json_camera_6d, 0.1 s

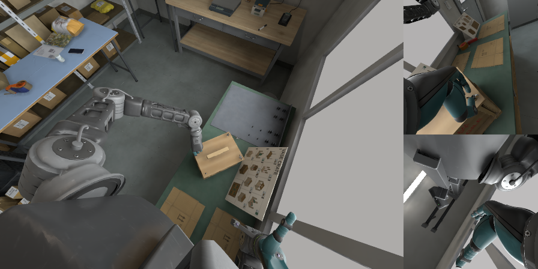R 181 207 249, 33 -83 -44, -31 35 -88, 96, tips 15 -12 123, 21 106 124, 4 106 125, -13 107 122. L -39 85 822, 0 32 95, -15 -94 32, 6, tips 17 -32 107, 18 -62 108, 7 -43 74, -10 -40 66. Base. Head 45 69. Camera 1013, 0 -36 -93
{"right": {"position": [0.181, 0.207, 0.249], "rotation": [-0.892, -0.427, 0.148, -0.314, 0.348, -0.883], "gripper": 0.096, "thumb": [0.015, -0.012, 0.123], "index": [0.021, 0.106, 0.124], "middle": [0.004, 0.106, 0.125], "ring": [-0.013, 0.107, 0.122]}, "left": {"position": [-0.039, 0.085, 0.822], "rotation": [-0.989, 0.140, -0.045, -0.147, -0.936, 0.321], "gripper": 0.006, "thumb": [0.017, -0.032, 0.107], "index": [0.018, -0.062, 0.108], "middle": [0.007, -0.043, 0.074], "ring": [-0.010, -0.040, 0.066]}, "base": [0.000, 0.000, 0.000], "head": [0.784, 1.200]}

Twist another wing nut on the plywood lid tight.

{"right": {"position": [0.181, 0.207, 0.249], "rotation": [-0.892, -0.428, 0.148, -0.313, 0.349, -0.883], "gripper": 0.096, "thumb": [0.015, -0.012, 0.123], "index": [0.021, 0.106, 0.124], "middle": [0.004, 0.106, 0.125], "ring": [-0.013, 0.107, 0.122]}, "left": {"position": [-0.039, 0.082, 0.819], "rotation": [-0.789, 0.578, -0.210, -0.615, -0.745, 0.259], "gripper": 0.006, "thumb": [0.017, -0.032, 0.107], "index": [0.018, -0.062, 0.108], "middle": [0.007, -0.043, 0.074], "ring": [-0.010, -0.040, 0.065]}, "base": [0.000, 0.000, 0.000], "head": [0.782, 1.200]}
